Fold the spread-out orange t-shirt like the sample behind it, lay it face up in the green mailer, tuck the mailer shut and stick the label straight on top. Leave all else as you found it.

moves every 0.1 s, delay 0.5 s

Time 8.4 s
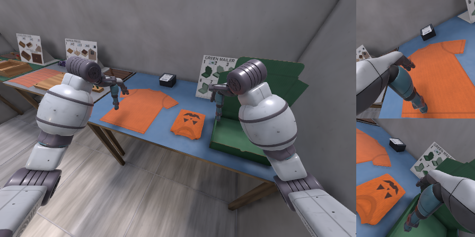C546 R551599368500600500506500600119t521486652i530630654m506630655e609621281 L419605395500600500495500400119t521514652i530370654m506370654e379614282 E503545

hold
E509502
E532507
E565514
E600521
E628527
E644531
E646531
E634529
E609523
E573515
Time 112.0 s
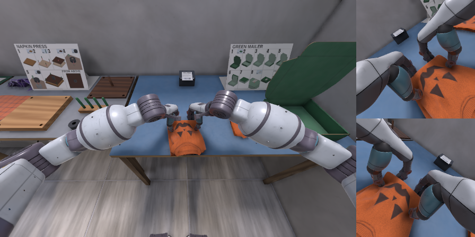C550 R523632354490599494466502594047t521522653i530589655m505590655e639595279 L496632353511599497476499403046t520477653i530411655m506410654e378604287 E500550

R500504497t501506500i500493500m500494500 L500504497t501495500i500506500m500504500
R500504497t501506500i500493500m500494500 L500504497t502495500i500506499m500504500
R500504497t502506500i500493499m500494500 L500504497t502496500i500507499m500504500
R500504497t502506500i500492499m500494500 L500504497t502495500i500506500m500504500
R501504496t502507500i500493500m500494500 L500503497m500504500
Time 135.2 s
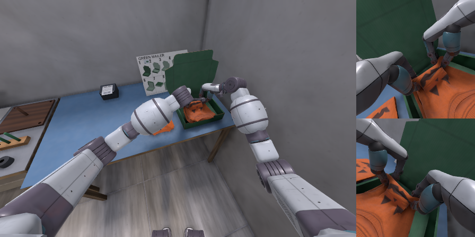C550 R544640413478597510443479580002t522541653i534563655m506565655e599630286 L518641404512597521503521402001t519458653i525435655m505437655e417620304 E500550

hold
L500500500
hold
R500500501 L499500500
R500501502 L499501502
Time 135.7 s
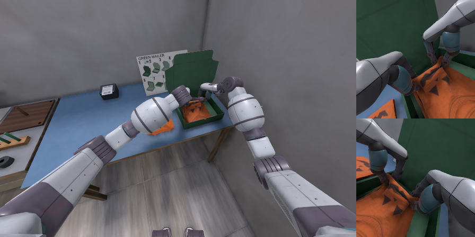C550 R543641415479597510443480580002t522541653i534563655m506565655e598629287 L517642406512597521503521402001t519458653i525435655m505437655e417619304 E500550

R499503504 L499503504
R499506506 L499506507
R499508509 L499508508
R499509510 L498509510
R499510510 L498509510
R499510509 L498510510
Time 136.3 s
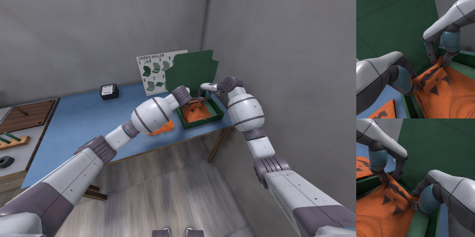C550 R543642416479597510443480580002t522541653i534563655m506565655e598629288 L517642407511597521503521402001t519458653i525435655m505437655e417619305 E500550

R499510509 L499510509
R499509509 L499510509
R499510509 L499510509
R499511509 L499511508
R499512508 L498511508
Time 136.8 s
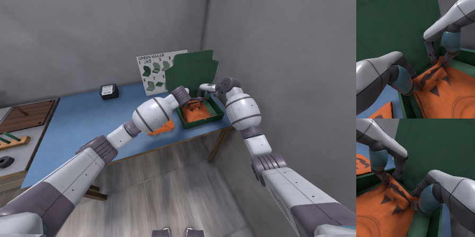C550 R543646421478597509443480580002t522541653i534563655m506565655e595628290 L516647412511597521503521402001t519458653i525435655m505437655e419620305 E500550

R499511507 L499511507e501499502
R500508506 L499508506
R500505504 L499506504
R500502503
R500501501 L499501501
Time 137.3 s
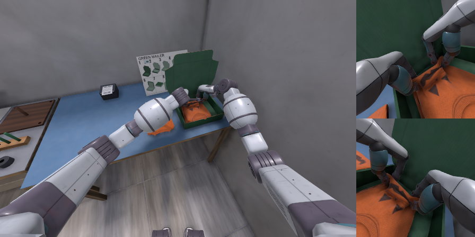C550 R542652425478597509443480580002t522541653i534563655m506565655e592628293 L516652416511597521503521402001t519458653i525435655m505437655e421620305 E500550

hold
hold
hold
hold
hold
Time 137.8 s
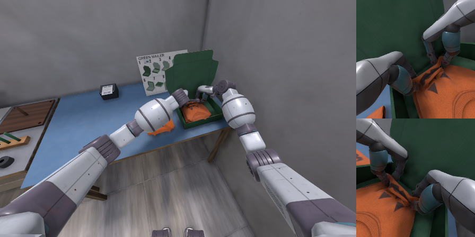C550 R542654427478597510443480580002t522541653i534563655m506565655e591627294 L515655418512597521503521402001t519458653i525435655m505437655e421620306 E500550

L500500500
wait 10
R501500500t502518494i495490495m500498497 Lt504480493i504512495m501502496
R501500499501500501500t500500499i496509500m500512500 L500500499t503500499i504491500m501484501
Rt500486500i498519500m500523501 Lt502515500i502480501m501479500
R501500499t500483501i498522500m501520500 L500499498501500500500t501518500i501477499m501482500
R500498499t500483500i498521498m500515499 Lt500518500i501481498m500485498
R500498498501500500500t500488500i499511499m500508499 L501499498501500500500t500507500i501492499m500493499
R500499498501500501500i500503500 L501499499501500500500t500501500i500499500m500496500
Rm500501500 L501499498501500500500m500498500
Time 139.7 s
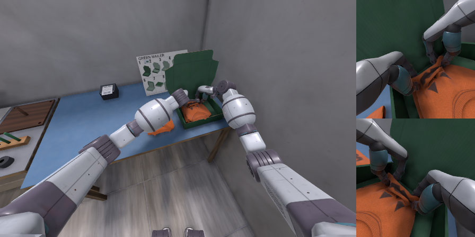C550 R542654426478597510443479580014t521540652i531572655m505576655e591628293 L515655418511597521503521402014t522459653i529426655m506424656e421620305 E500550

R501500499m500499500 L501500498501500500500m500499500
R500500499501500500500t501500500m500498500 Lm500501500
R500499498t500501500 L500500499501500500500m500501500
Rt500503500 L500499499
R501499499500500501500t500503501
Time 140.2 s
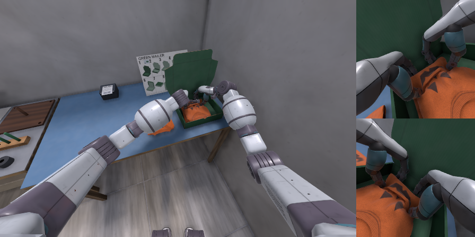C550 R542653426477597511444477579049t521522653i530590655m506591654e592628292 L515654417511597523503523403043t522474653i530410654m506410654e420620305 E500550

R500500500t500503501
Rt500503500
hold
hold
hold
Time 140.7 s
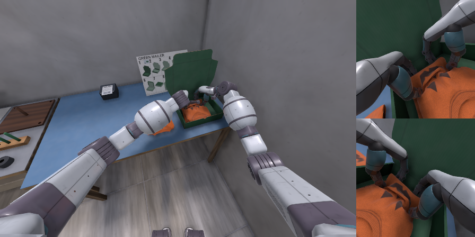C550 R542653425477596512444476579045t521524653i530589655m506590654e592629291 L516654416511596524503524403042t522474653i530411654m506411654e420621304 E500550

R500497500501500500500 L500497500
R500494500 L500494500501500500500
R500489500502500501500 L500488500502500500500
R500484500502500502500 L500484500503500500500
R500481500502500502500 L500480500503500500500
R500480500502500502500 L500480500503500500500
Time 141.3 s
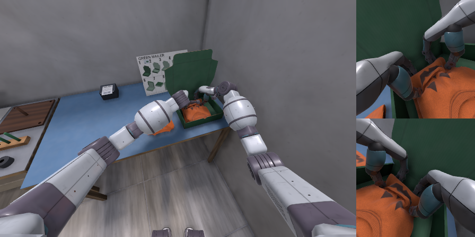C550 R542652425476596513444475579042t522527653i530589655m506590654e592629291 L516653416512596524503524403042t522474653i530411654m506411654e420621304 E500550

R501480499503500502500 L501480499504500500500e496495503
R502480498503500502500 L501481497504500500500
R502480496503500502500 L501481495504500501500
R502480495503500503500 L502480494504500500500
R502482493503499503500 L502481494504500500500
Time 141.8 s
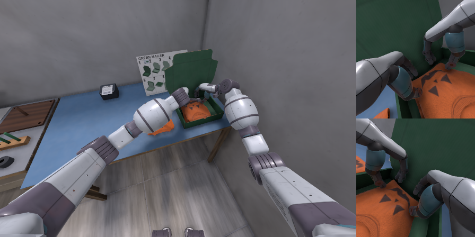C550 R542645426474595516444472578042t522527653i530589655m506590654e593628291 L516646417512595528503528404042t522474653i530411654m506411654e419620305 E500550

R503483493503499502500 L502483493503500500500
R502487494502500501500 L502488494502500501500
R502492496501500501500 L502492496502500500500
L501496498501500500500
hold
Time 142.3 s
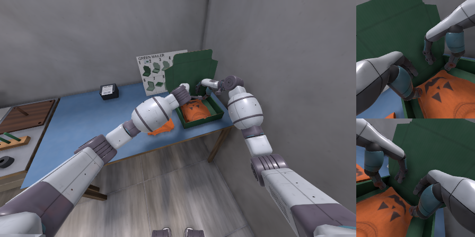C550 R543635424470593521446465576042t522527653i530589655m506590654e596629289 L516636415511593535503535406042t522474653i530411654m506411654e417619305 E500550

R499500500 L500500500
hold
hold
Rt500498500i500502500m500502500 L499499499t500504500i500496500m500496500
R500499499501501500500 L498497498500501500500t500507500i500492500m500492500
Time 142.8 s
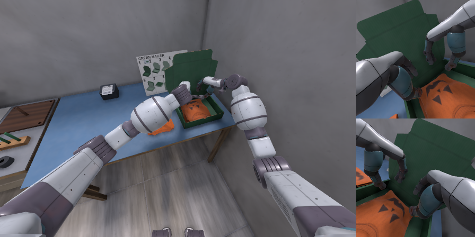C550 R544631422469592523446463575042t522527653i530589655m506590654e597629288 L517632413511592538503538407042t522474653i530411654m506411654e417619305 E500550

R500497499t500498500i500502500 L495494497500503501500t500509500i500491500m500491500e489494501
R500495498 L493491495500505501500e484492501
R500492499501501501500 L489487494500507501500e479490500
R500492498 L488485492500508501500e476490498
R500491498502501501500 L485481491500510501500e471486498
R500488497502501500500 L484480489500511501500
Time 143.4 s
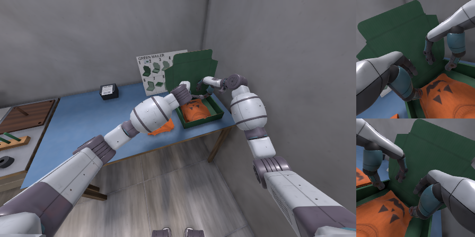C550 R543631421469592524446462576046t521525653i530591655m506591654e597630287 L516631412511592537501537407055t522480653i530404655m506404654e415618305 E500550

R500487497502502500500 L481480489500513502500
R499484497502502501500e498503498 L481481489499515502500
R499484496503502501500 L481483491498517503500
R499483496503502501500 L481486493497518504500
R499482497503503501500 L480487496496518505500
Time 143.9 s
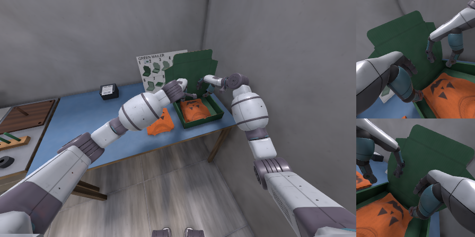C550 R544627421468591526448460575047t521524653i530592655m506591654e598630286 L510623408514592536487538408061t522483653i530401654m506401654e403612304 E500550

R499480497503503501500 L479488498496519505500e470463502
R498481497503502501500 L477489500495519504500e472463503
R498480497503502501500 L476489502495519504500e477465503
R498482497503503501500 L477490504495519505500e483469504
R498480498503503501500 L478489506496519505500e488471505
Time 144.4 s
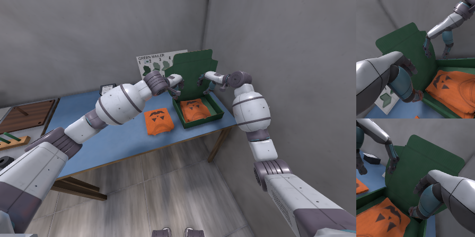C550 R543618419468589532452456576047t521524653i530592655m506591654e598631285 L501615403517594529459534415061t522483653i530401654m506401654e386600303 E500550

R498481497503502501500 L479492507496519505500
R498481498503502501500 L479493508496519504500
R498480498503503501500 L481493508496519505500
R497481498503503501500 L483494508496518505500
R497481498503503500500 L487495507496518505500
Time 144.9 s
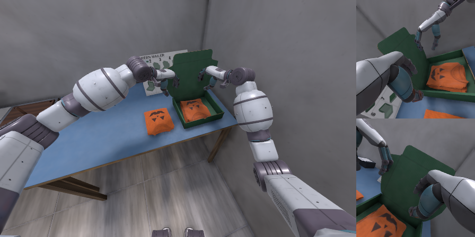C550 R542607418468587538456451575047t521524653i530592655m506592654e597632285 L488610404516597516429523433061t522483653i530401654m506401654e376583305 E500550

R497480498502503500500 L488497507497518505500
R497479499502503500500 L490497506501517504500
R496478499502503500500 L492499504506516502500
R495479499502503500500 L492500502511514500500e496502496
R494477499502503499500 L491499501513513498500e491504491
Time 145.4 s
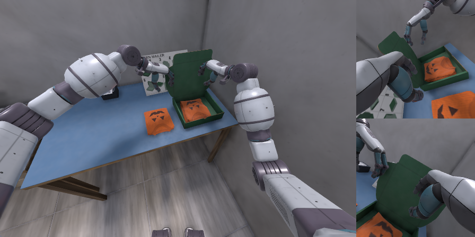C550 R541598417469584544460447575047t521524653i530592655m506592654e596631286 L481607407512599507411513456061t522483653i530401654m506401654e378577310 E500550

R493477499502503499500 L491499501514513498500
R493478500502503500500e490497509 L492501501514513498500
R494479501502503500500e490497509 L493500502515513498500
R495479501502503500500e491496510 L492501502515513498500
R494480501502503500500 L492500502515513498500
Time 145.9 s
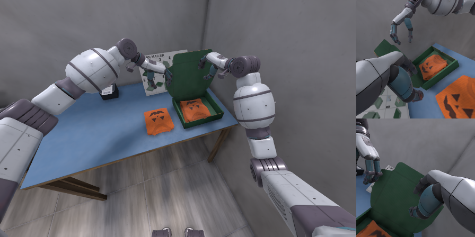C550 R539586416472583549464444575047t521524653i530592655m506592654e594630289 L476606409513598518402515485061t522483653i530401654m506401654e379577310 E500550

R493481502502503500500 L493501502514513498500
R493481503503503499500 L494499502514513497500
R494482503503503499500 L494501502514513497500
R495486503502503500500 L493502502514513498500
R495486504502503500500 L494501502515513498500
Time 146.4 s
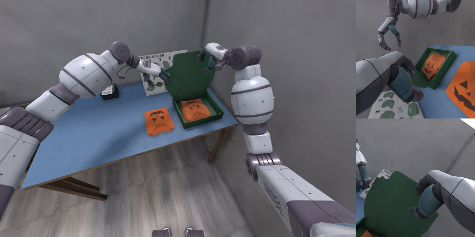C550 R536576417475581553468442575047t521524653i530592655m506592654e589628294 L472606411522590539403519512061t522483653i530401654m506401654e375581305 E500550

R495488506 L494501502515513498500
R494490508500502499500 L495503502514513498500
R494491510499502499500 L495501502514512498500e501506497
R493491512 L496502502513512498500
R493493514499501500500 L495501502513511498500
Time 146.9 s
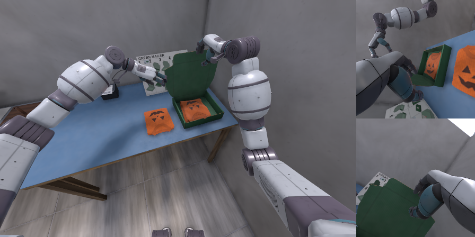C550 R533568419478579557472439574047t521524653i530592655m506592654e586625299 L470606412536577553409516538061t522483653i530401654m506401654e375587302 E500550

R492493515498501500500 L497501501512511498500
R493495514 L497502501511509499500
R494495513499501499500 L497502501509508499500
R495498511 L499501501508507499500
R495497510 L500500501507506499500
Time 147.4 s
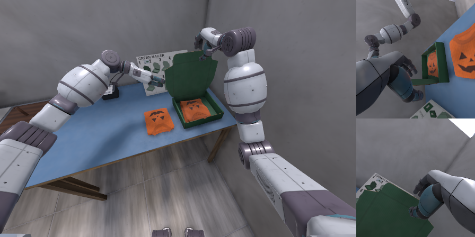C550 R531564424480580556473440575047t521524653i530592655m506592654e582620305 L468606414549563560419509558061t522483653i530401654m506401654e376591300 E500550

R497498508499501500500 L499500501505505499500
R498499506 L499501500504504500500
R498499504
L500501500502501500500
R500499501
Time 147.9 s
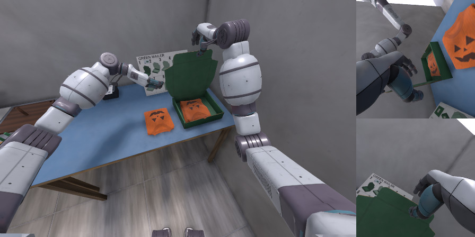C550 R528562430481581555473442577047t521524653i530592655m506592654e579616310 L467606414559552562428500569061t522483653i530401654m506401654e378594300 E500550

hold
hold
hold
R499502501
R499505503
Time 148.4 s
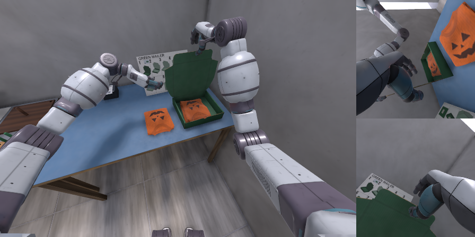C550 R527562432481582554474443578047t521524653i530592655m506592654e577614311 L467606414562549561431497572061t522483653i530401654m506401654e378595300 E500550

R498510506e506500499
R498513507e507501498
R498515506 L500500500
R498516504
R499516502
R499517501
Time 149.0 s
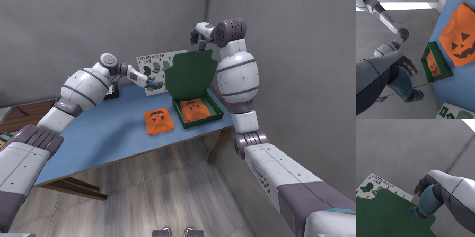C550 R527563433481582554474443578047t521524653i530592655m506592654e578615311 L467606414562549561431497572061t522483653i530401654m506401654e378595300 E500550

R500516500
R500515500
R501513499
R500509499
R500504499
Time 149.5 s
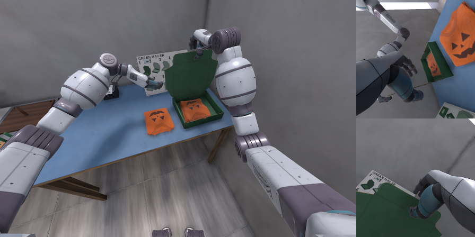C550 R526571435481582554474443578047t521524653i530592655m506592654e579617308 L467606414562549561431497572061t522483653i530401654m506401654e378595300 E500550

hold
hold
hold
Rt500503500i500496500m500497500
Rt500505500i500494500m500496500
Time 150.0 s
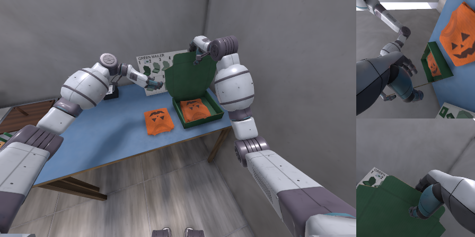C550 R526577435481582554474443578047t521524653i530592655m506592654e579620306 L467606414562549561431497572061t522483653i530401654m506401654e378595300 E500550

Rm500496500
Rt500504500i500494500m500496500
Rt500503500i500494500m500496500
Rt500503500i500494500m500496500
Rt500504500i500494500m500496500
Rt500504500i500494500m500496500
Rt500504500i500494500m500496500
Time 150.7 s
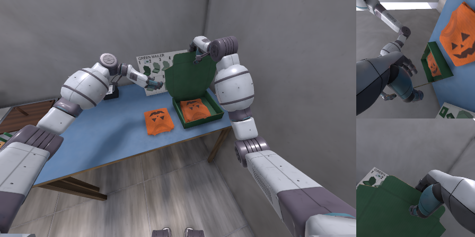C550 R526577435481582554474443578036t522529653i530585655m506587654e579620306 L467606414562549561431497572061t522483653i530401654m506401654e378595300 E500550

Rt500504500i500494500m500496500
Rt500504500i500494499m500496500
Rt500504500i500493499m500496500
Rt499504500i500494500m500495500
Rt499504500m500495500
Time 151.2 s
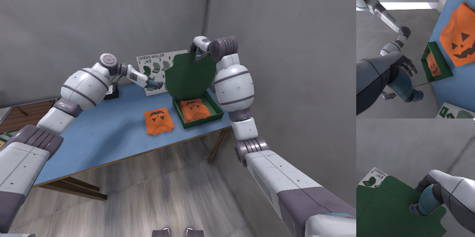C550 R526577435481582554474443578024t522534653i530576655m506581654e579620306 L467606414562549561431497572061t522483653i530401654m506401654e378595300 E500550

Rt500504500i500495500m500495500
Rt500499500i500500499m500495500
Rt500499500m500495500
Rm500495500
Rm500495500
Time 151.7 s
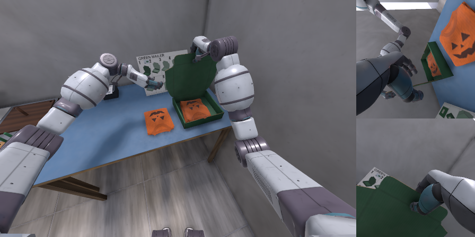C550 R526577435481582554474443578011t521540653i530568655m506574654e579620306 L467606414562549561431497572061t522483653i530401654m506401654e378595300 E500550

Rt501508498i500496499m500499499
Rt500503500i500500501m500499500
Rt500503500i500497501m500499500
Rt500506499i500498499m500498500
Rt501513496i500492496m500496498
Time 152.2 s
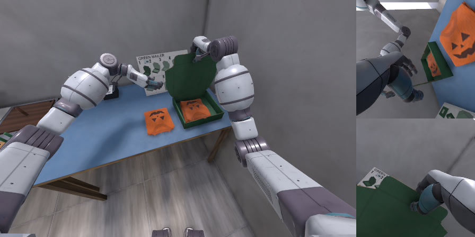C550 R526577435481582554474443578008t521539654i530568654m506566654e579620306 L467606414562549561431497572061t522483653i530401654m506401654e378595300 E500550

Rt502520493i500489494m500495497
Rt502518494m501494497
Rt502518494i499491497m501493497
R500499499
hold
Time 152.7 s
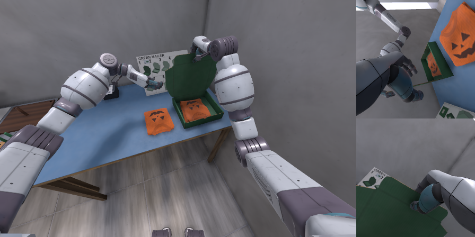C550 R526577435481582554474443578002t521542653i530566654m506565654e579620306 L467606414562549561431497572061t522483653i530401654m506401654e378595300 E500550

R501500498
hold
R501500498
hold
R501500498
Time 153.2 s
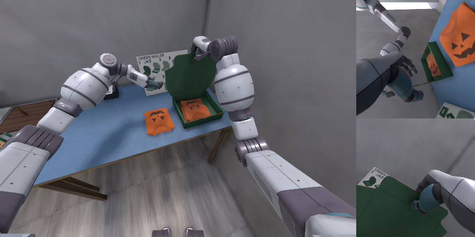C550 R526577435482582554474443578000t522544653i529564653m506564654e579620306 L467606414562549561431497572061t522483653i530401654m506401654e378595300 E500550

hold
R501501498
hold
hold
hold
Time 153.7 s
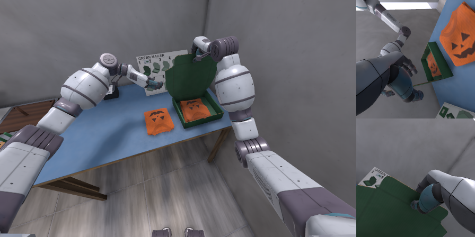C550 R526577434482582554474443578000t522544653i529564653m506564654e580621305 L467606414562549561431497572061t522483653i530401654m506401654e378595300 E500550

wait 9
R500500500501500500500t502523491i500489495m500492496
R500500499502500500500t503525491i500488495
R500500499504500501500t503526490i500487494m501491495
R500500499506500502500m501491496
R500501498509500503500
R501501498511500504500
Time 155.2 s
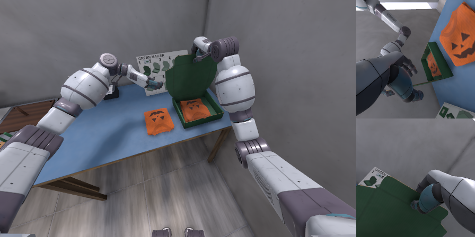C550 R527577433482582554474443578000t522544653i529564653m506564654e580621305 L467606414562549561431497572061t522483653i530401654m506401654e378595300 E500550

R501503498512500504500
R501502498513500505500
R500503497514500505500
R500503497514500505500
R501504497514500505500
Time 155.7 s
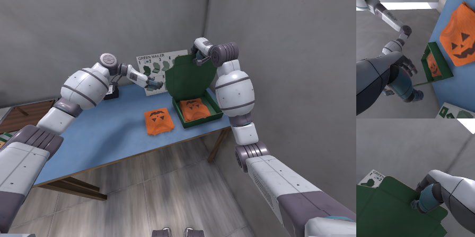C550 R527577433479575563476434571000t522545653i530564653m506564654e580626300 L467606414562549561431497572061t522483653i530401654m506401654e378595300 E500550

R501505496515500505500
R501506496515500505500
R501506496515500505500
R501506496514500505500
R501508496514500505500
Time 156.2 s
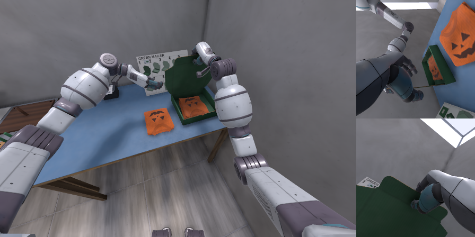C550 R527577432474558577481419555000t522544653i530564653m506564654e579634290 L467606414562549561431497572061t522483653i530401654m506401654e378595300 E500550

R500507497515500505500
R501507498515500505500
R501507498514500505500
R501507498514500504500
R500507498514500504500
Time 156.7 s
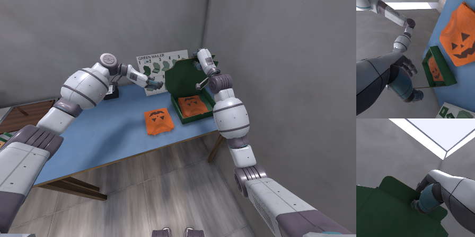C550 R527579431470537588488407535000t522545653i530564653m506564654e579640281 L467606414562549561431497572061t522483653i530401654m506401654e378595300 E500550

R500507499514500505500m501490495
R500507499513500505500
R500507500512500504500
R500507501510500503500
R499508501508500502500
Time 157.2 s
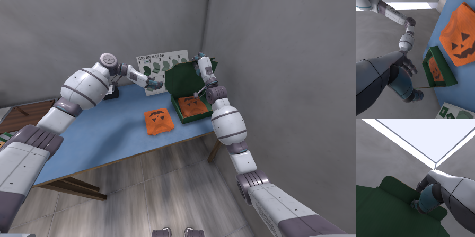C550 R528581430468514594495401513000t522545653i530564653m506564654e582642277 L467606414562549561431497572061t522483653i530401654m506401654e378595300 E500550

R499507501505500502500
R499507502503500501500
Rt502523491m501489494
hold
hold
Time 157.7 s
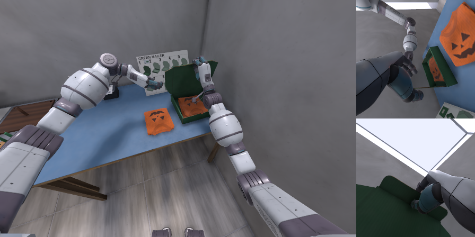C550 R528583429468495595502400495000t522545652i530565653m506564654e582642277 L467606414562549561431497572061t522483653i530401654m506401654e378595300 E500550

hold
R498504504
R498503505
R497503507
R497503508
R497502509
R496502510
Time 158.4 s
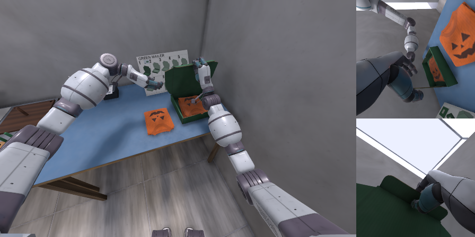C550 R528583429468491594503400491000t522546652i530565653m506565655e582642278 L467606414562549561431497572061t522483653i530401654m506401654e378595300 E500550

R496502511
R496503512
R496503512
R496503511
R496504511
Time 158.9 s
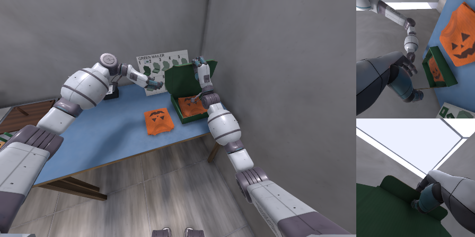C550 R527583431468491594503400492000t522546652i530565653m506565654e581641280 L467606414562549561431497572061t522483653i530401654m506401654e378595300 E500550

R496504512
R496505512m501488494
R496506512
R496506512
R496506512
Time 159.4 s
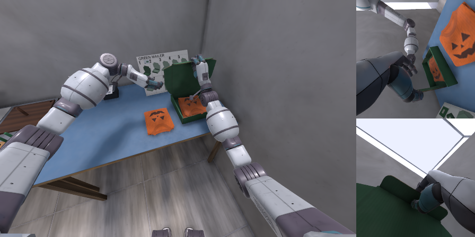C550 R526582436468491594503400491000t522546652i530565653m506565654e579638285 L467606414562549561431497572061t522483653i530401654m506401654e378595300 E500550

R496507512
R497508511
R497509511499500500500t502522492i499485494m502487493
R497512510
R497514510
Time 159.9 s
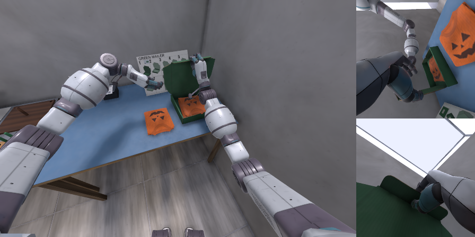C550 R524582441468491594503400491000t522546652i530565653m505565655e577636289 L467606414562549561431497572061t522483653i530401654m506401654e378595301 E500550

R498515507
R498515505
R499515504
R499514504
R499513503
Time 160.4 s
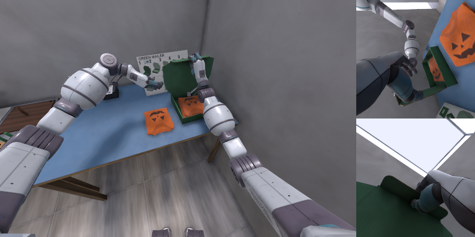C550 R523584445468490594503401490000t522548652i531566654m507566655e575634292 L467606414562549561431497572061t522483653i530401654m506401654e378595301 E500550

R499512503t502519492i497483492m500485492
R499512503t502522491i498484493m499489495
hold
hold
hold
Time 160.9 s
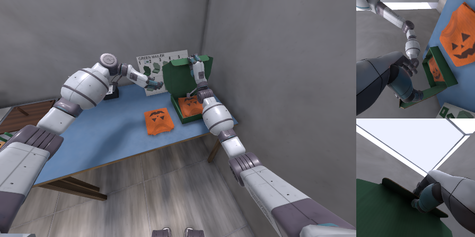C550 R523586446468489594503401490000t522548652i531566654m507566655e575634293 L467606414562549561431497572061t522483653i530401654m506401654e378595301 E500550

R500510503t501511496i498492497m501494497
R500509503t499500500i499500500m501500500
R500507502497500499500t500499500
R500503501497500499500i501499499m500499499
R501499500497500499500t500498500
